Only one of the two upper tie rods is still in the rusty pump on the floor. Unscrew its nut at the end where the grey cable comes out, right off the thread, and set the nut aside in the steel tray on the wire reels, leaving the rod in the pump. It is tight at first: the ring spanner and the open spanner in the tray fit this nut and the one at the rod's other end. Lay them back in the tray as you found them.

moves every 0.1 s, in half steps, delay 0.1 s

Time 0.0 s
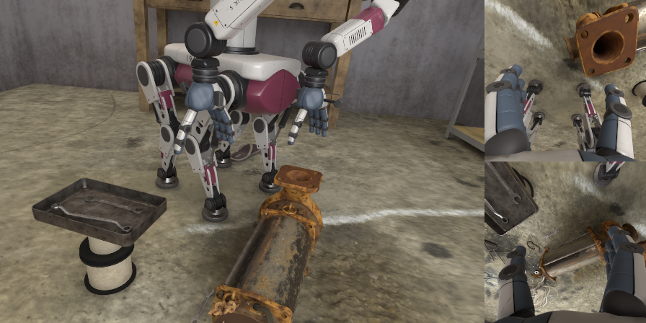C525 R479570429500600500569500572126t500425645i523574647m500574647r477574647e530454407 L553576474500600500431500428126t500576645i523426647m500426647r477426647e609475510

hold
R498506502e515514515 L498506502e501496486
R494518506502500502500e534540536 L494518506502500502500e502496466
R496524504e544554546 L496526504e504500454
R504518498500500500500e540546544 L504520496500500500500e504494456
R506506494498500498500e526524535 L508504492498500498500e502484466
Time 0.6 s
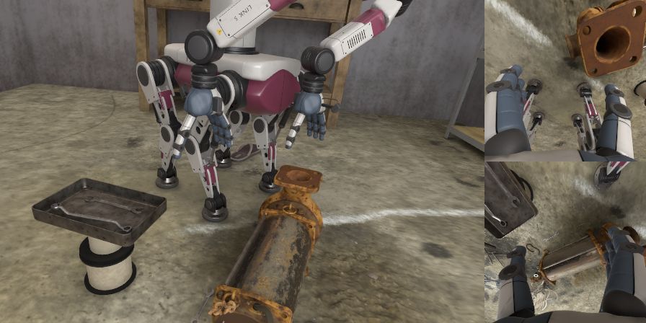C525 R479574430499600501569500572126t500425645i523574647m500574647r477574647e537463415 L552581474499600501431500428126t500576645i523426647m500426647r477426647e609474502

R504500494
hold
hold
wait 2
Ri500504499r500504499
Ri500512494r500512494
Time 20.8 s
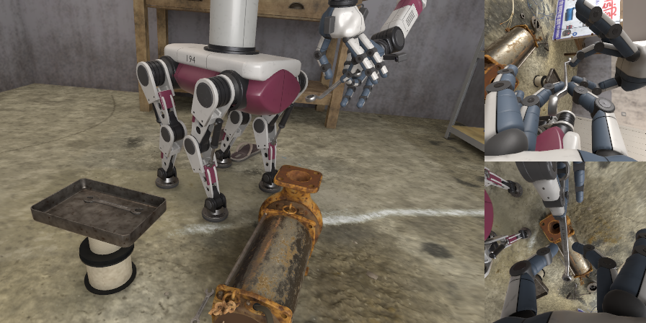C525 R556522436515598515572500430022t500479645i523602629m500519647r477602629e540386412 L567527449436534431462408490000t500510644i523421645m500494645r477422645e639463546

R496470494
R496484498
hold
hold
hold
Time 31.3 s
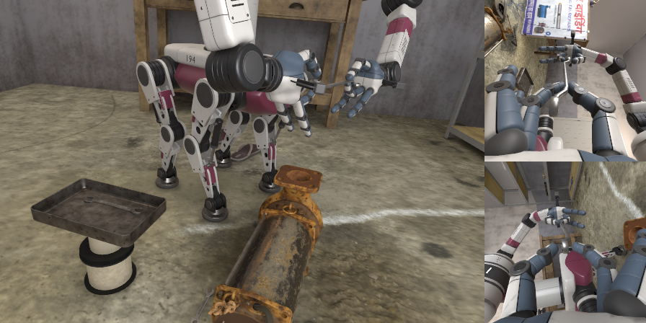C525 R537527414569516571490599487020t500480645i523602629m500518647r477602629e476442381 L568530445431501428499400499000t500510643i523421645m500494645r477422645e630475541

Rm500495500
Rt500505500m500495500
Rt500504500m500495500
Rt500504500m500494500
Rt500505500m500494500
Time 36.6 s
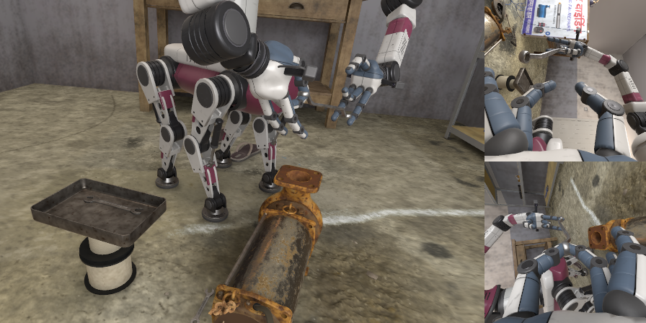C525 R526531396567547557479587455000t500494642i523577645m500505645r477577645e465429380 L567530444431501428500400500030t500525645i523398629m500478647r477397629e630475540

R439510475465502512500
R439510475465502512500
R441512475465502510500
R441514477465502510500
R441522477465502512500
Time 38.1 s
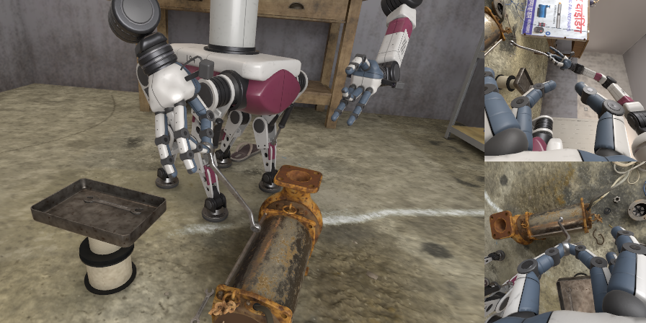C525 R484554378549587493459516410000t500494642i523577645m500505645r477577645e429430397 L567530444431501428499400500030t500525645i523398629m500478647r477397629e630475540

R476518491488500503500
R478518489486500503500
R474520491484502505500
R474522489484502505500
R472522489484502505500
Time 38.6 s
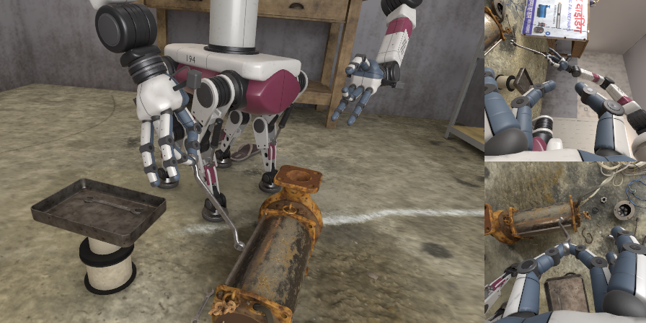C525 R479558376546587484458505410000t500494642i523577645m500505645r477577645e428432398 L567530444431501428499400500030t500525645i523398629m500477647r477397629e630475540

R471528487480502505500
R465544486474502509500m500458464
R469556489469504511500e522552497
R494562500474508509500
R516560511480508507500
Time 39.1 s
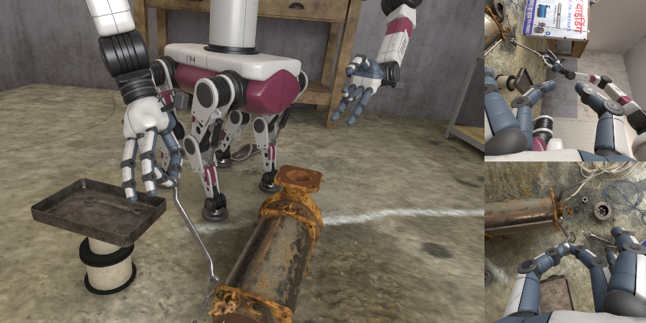C525 R471571373538584462455481413000t500494642i523577645m500505645r477577645e433444397 L567530444431501428499400500030t500525645i523398629m500478647r477397629e630475540

R523546513486506507500
R518528511490504504500
R510512506
R504504502500502500500
hold
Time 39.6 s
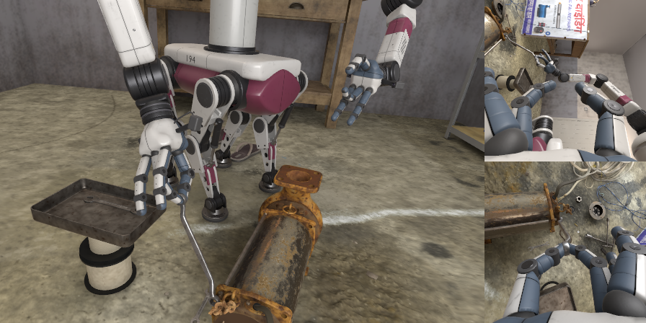C525 R475578375534582455453474416000t500494642i523577645m500505645r477577645e438452397 L567530444431501428499400500030t500525645i523398629m500477647r477397629e630475540

R502498500500500500500
hold
hold
R504502506498500500500
R509504514494500500500
R509502514t500521488m500458463
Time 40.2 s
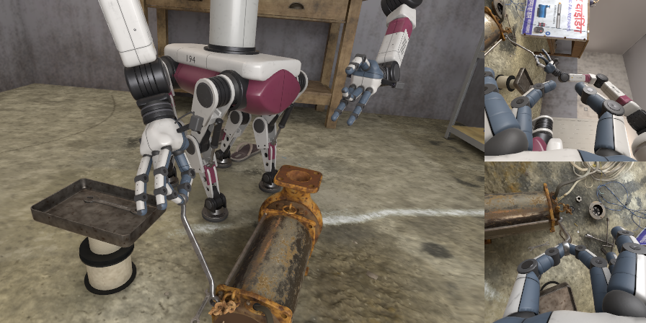C525 R475578376534582454453473416000t500494642i523577645m500505645r477577645e439453397 L567530444431501428499400500030t500525645i523398629m500477647r477397629e630475540

R504500506
hold
hold
hold
R500500504
R502502508
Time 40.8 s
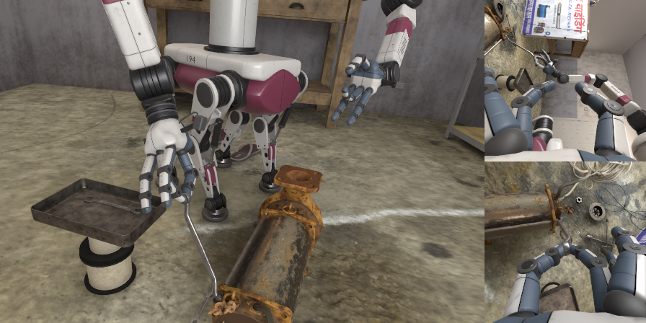C525 R476578377534581453453471417000t500494642i523577645m500505645r477577645e439454397 L567530444431501428499400500030t500525645i523398629m500477647r477397629e630475540

R505502514
R507502516
R507504512
R506508504
R500504492504496496500
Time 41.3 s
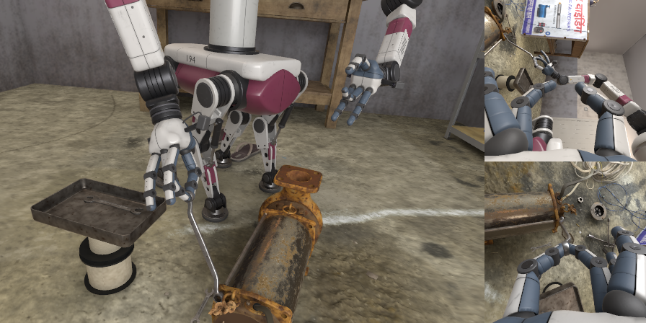C525 R478580380534581452453471417000t500494642i523577645m500505645r477577645e440455397 L567530444431501428499400500030t500525645i523398629m500477647r477397629e630475540

R493498484510494494500
R491494478514492495500
R491494478514490495500
R493496486510492496500
R496498496
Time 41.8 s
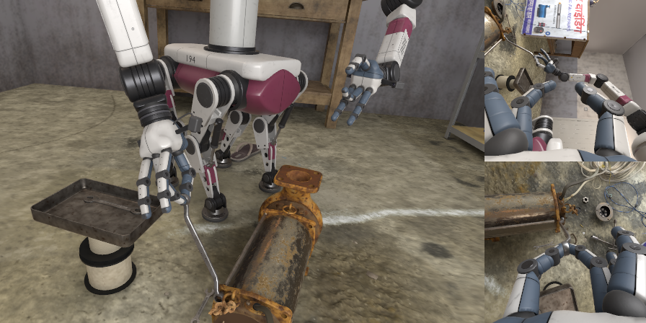C525 R475579376540584462457481412000t500494642i523577645m500505645r477577645e438451397 L567530444431501428499400500030t500525645i523398629m500477647r477397629e630475540

hold
hold
R506494496504500502500
R510492496506498504500
R502498500502498498500
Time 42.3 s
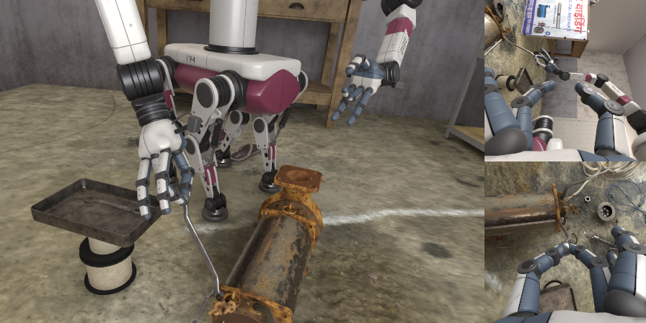C525 R476578375538585464458482411000t500494642i523577645m500505645r477577645e438450396 L567530444431501428499400500030t500525645i523398629m500477647r477397629e630475540

R488508505498500492500
R481514511495502488500e491522516
R483514511491502488500
R490508508
R498502504
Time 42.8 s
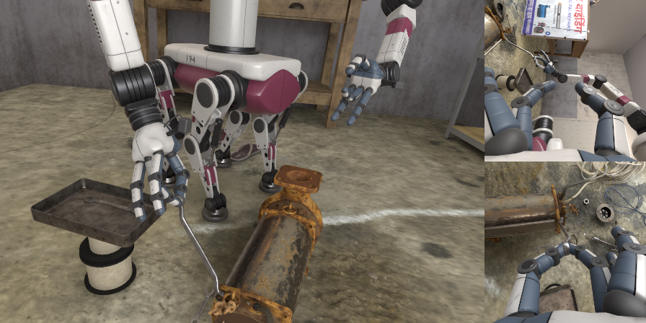C525 R473580377544580460455481413000t500494642i523577645m500505645r477577645e437454399 L567530444431501428499400500030t500525645i523398629m500477647r477397629e630475540

hold
hold
Rt500516492m500465473
Rt500505498m500487493
Rt500499500m500501500
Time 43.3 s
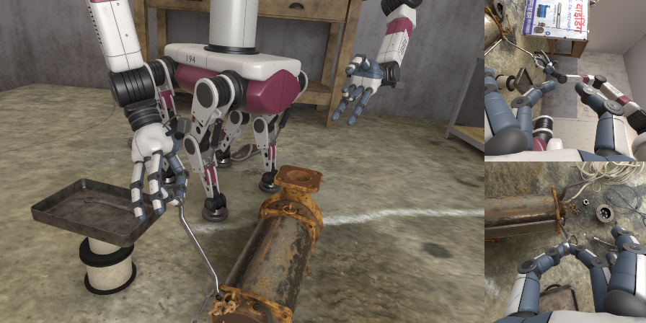C525 R473580377544580460455481413000t500494642i523577645m500505645r477577645e437454399 L567530444431501428499400500030t500525645i523398629m500477647r477397629e630475540

Rt500498500m500502500
Rt500496500m500503500
Rt500495500m500503499
Rt500487502i500511495m500510500r500511495
Rt500485502i500519490m500512500r500519490
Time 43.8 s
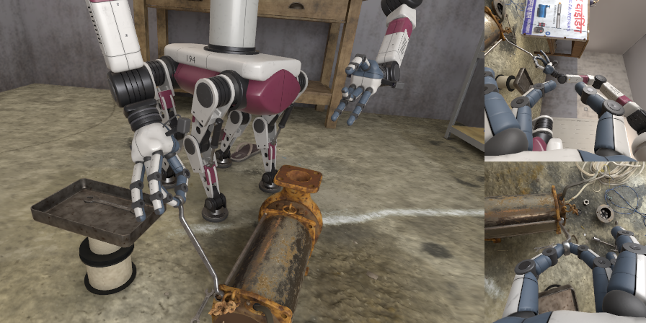C525 R473580377544580460456481412002t500490642i523578645m500510645r477578645e437454399 L566530444431501428499400500030t500525645i523398629m500477647r477397629e630475540

Rt500489502i500515491m500508501r500515491
Rt500496502i500513491m500503501r500513491
Rt500500501i500509493r500509493
hold
Ri500503497r500503497
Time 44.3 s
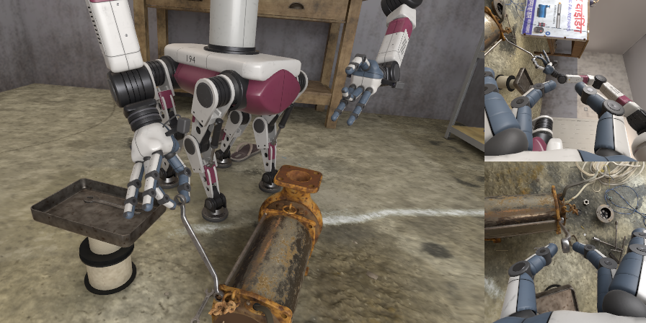C525 R473580377544580460456481412023t500479645i523600632m500519647r477600632e437454399 L567530444431501428499400500030t500525645i523398629m500477647r477397629e630475540

Ri500502498r500502498
hold
hold
R492486506t500492500m500508500
R485474513t500491500m500509500
R481466517
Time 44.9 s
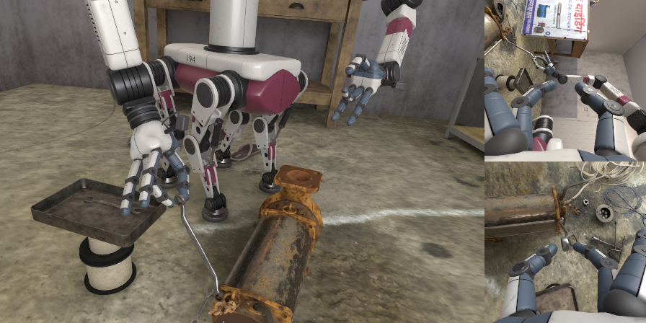C525 R471577378544580460456481412032t500474645i523602629m500524647r477602629e435452399 L567530444431501428499400500030t500525645i523398629m500478647r477397629e630475540

R481468517
R483472513
R490480510
R496490506
hold
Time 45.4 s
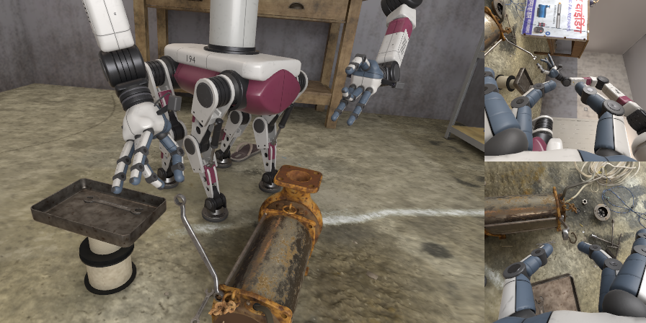C525 R468571381544580460456481412040t500470645i523602629m500528647r477602629e432446399 L567530444431501428499400500030t500525645i523398629m500477647r477397629e630475540

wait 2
Rt500498501m500502501
Rt500487504m500513503
Rt500474504m500529503
Rt500463501m500539500
Rt500466497m500533496
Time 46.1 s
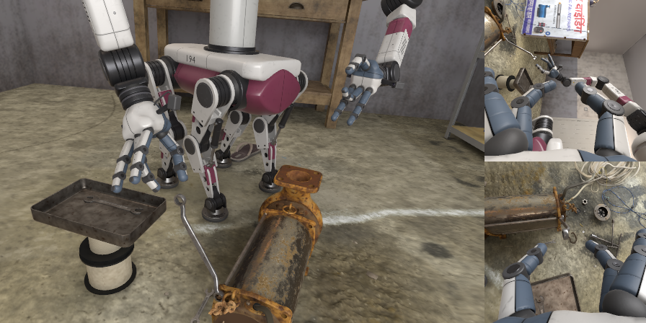C525 R468571381544580460456481412089t500448650i523602629m500555651r477602629e431446399 L567530444431501428499400500030t500525645i523398629m500477647r477397629e630475540

Rt500478496m500519496
Rt500487496
hold
hold
R477496517t500507499m500492500
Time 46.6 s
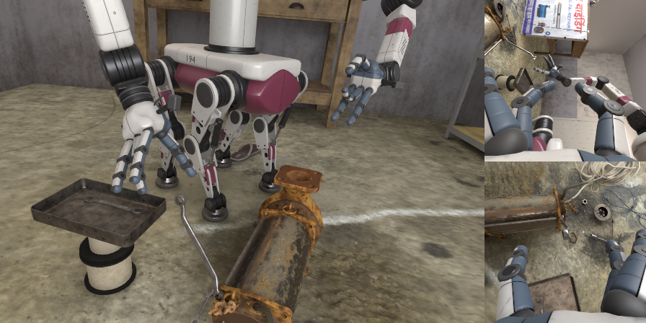C525 R468571381544580460456481412126t500426645i523602629m500574647r477602629e431446399 L567530444431501428499400500030t500525645i523398629m500477647r477397629e630475540

R456492534500498500500t500511500m500488500
R444492543500486502500t500511499m500489499
R444498543500474504500t500509499m500490499
R452504532502466506500t500507500m500489500
R465508522502464508500t500506500m500488500
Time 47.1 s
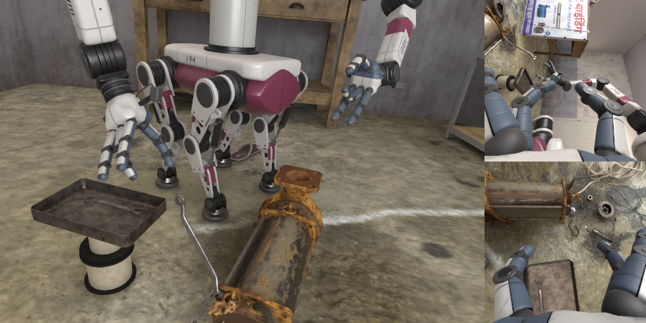C525 R456570391547581466467480408101t500439645i523602629m500558646r477602629e429444400 L567530444431501428499400500030t500525645i523398629m500477647r477397629e630475540

R477510515502462508500t500506500m500488500
R483510511502462508500t500507500m500495500
R484510507502462508500t500508499m500495499
R484512507502462508500t500508500m500496499
R486512507502462508500t500507499m500499500
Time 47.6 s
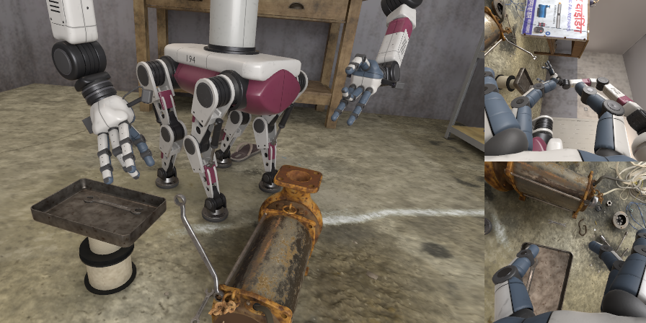C525 R451573394550585484502480402079t500448645i523602629m500545646r477602629e429444400 L567530444431501428499400500030t500525645i523398629m500477647r477397629e630475540

R486512507502462508500t500506500i500498502m500486498r500498502
R488510507502462508500t500501500i500501500m500499499r500501500
R488510507502462508500t500502500
R486512507500462508500t500504500i500499500m500496500r500499500
R486512509500462508500t500517499i500497503m500477496r500497503
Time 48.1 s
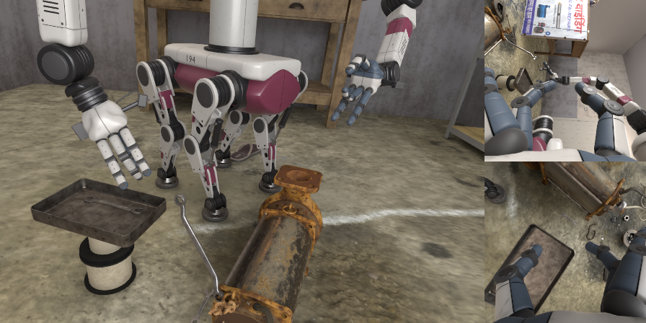C525 R447576397546589502537482409070t500453645i523602630m500541645r477602630e431445399 L567530444431501428499400500030t500525645i523398629m500477647r477397629e630475540

R486512509500462508500t500503500i500501499m500498500r500501499
R488512509498462508500t500498499i500504496m500510501r500504496
R488510507498462508500i500503497r500503497
R488510509498464508500
R488512509496464506500
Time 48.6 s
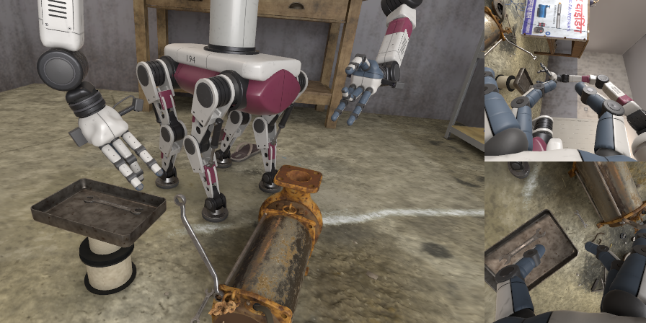C525 R443579400536592516570485430067t500456644i523602629m500541645r477602629e435447397 L567530444431501428499400500030t500525645i523398629m500477647r477397629e630475540

R488512509494462506500
R486512509494462506500m500501500
R488512509496462506500
R488512509496462506500
R488510509494462506500
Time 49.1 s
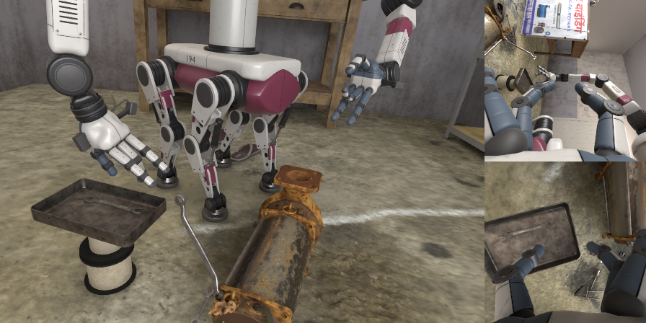C525 R440582402526594522589486456069t500456644i523602629m500542645r477602629e437449396 L567530444431501428499400500030t500525645i523398629m500477647r477397629e630475540

R487510511494462506500
R485512511494462506500
R486512509494462506500
R486512509494462504500
R487512511494462504500
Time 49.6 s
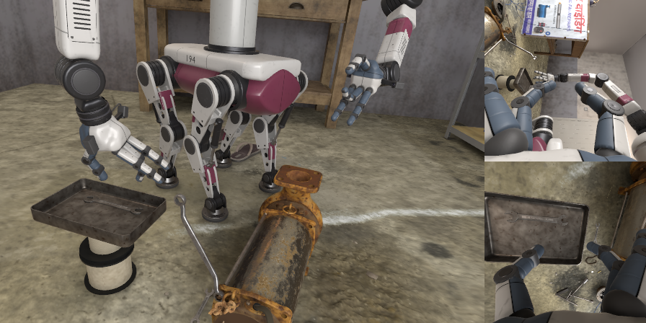C525 R436585405513596523599489490069t500456644i523602629m500543645r477602629e439450395 L567530444431501428499400500030t500525645i523398629m500477647r477397629e630475540

R487512511492462504500
R487510511492464502500
R485510511492464502500
R485512511492462502500
R487512511494462500500
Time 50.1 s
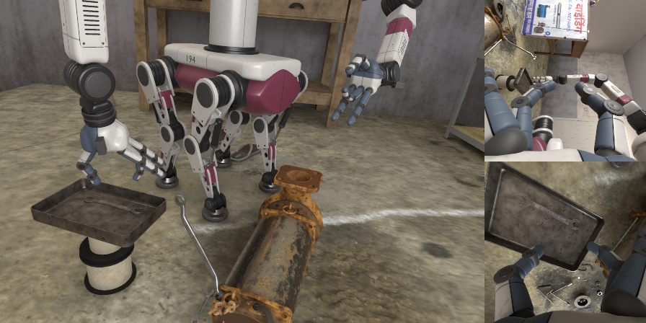C525 R432588408504598519596491525069t500456644i523602629m500543645r477602629e439452396 L567530444431501428499400500030t500525645i523398629m500478647r477397629e630475540

R487512511494462498500
R485510511492462498500
R484510509492462498500
R486512509492462498500
R485512511492462498500
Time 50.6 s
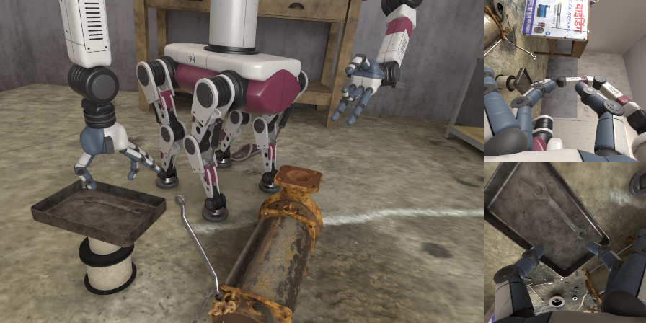C525 R428592411499599513579493560069t500456644i523602629m500543645r477602629e434455401 L567530444431501428499400500030t500525645i523398629m500477647r477397629e630475540

R485510511492464498500
R485510511492464498500e483510519
R485512511492462496500e487510517
R487512511492462496500e489512518
R487512511492462498500e491512516
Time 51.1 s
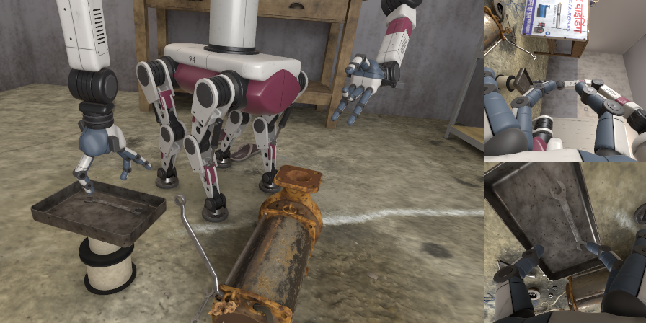C525 R424594413499600506557496582069t500456644i523602629m500543645r477602629e431457405 L567530444431501428499400500030t500525645i523398629m500477647r477397629e630475540

R485512511492462498500e491512516
R485510511492464498500e493512514
R492506506494476498500e498508508
Re500504502
hold
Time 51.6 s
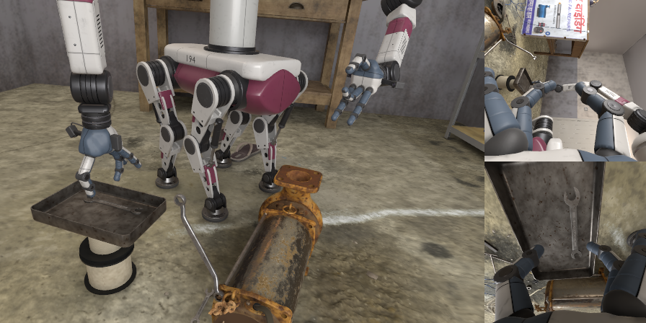C525 R421597415500600500532500595069t500456644i523602629m500543645r477602629e429459409 L567529444431501428499400500030t500525645i523398629m500477647r477397629e630475540

hold
R500500500
R500514500
R500536500502498500500
R502550498500496500500
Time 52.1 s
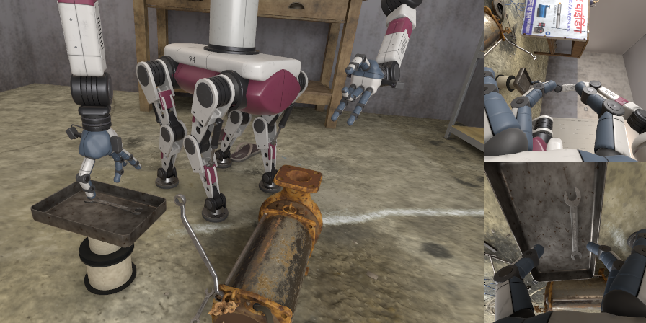C525 R421599415500600500532500595069t500456644i523602629m500543645r477602629e429461409 L567530444431501428499400500030t500525645i523398629m500477647r477397629e630475540

R502552500
R500548500e481548571
R496536500
R490524500
R498514498
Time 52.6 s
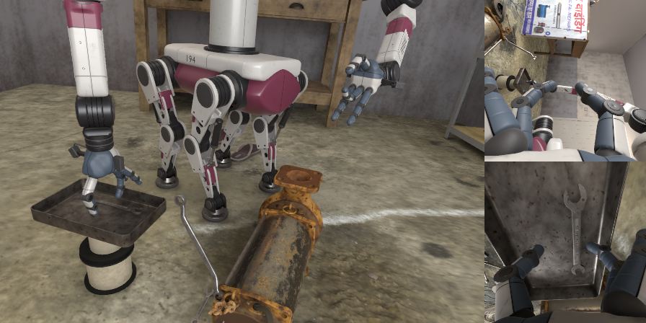C525 R421611415500600500531500595069t500456644i523602629m500543645r477602629e426474426 L567530444431501428499400500030t500525645i523398629m500477647r477397629e630475540

hold
hold
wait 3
R502500498
hold
hold
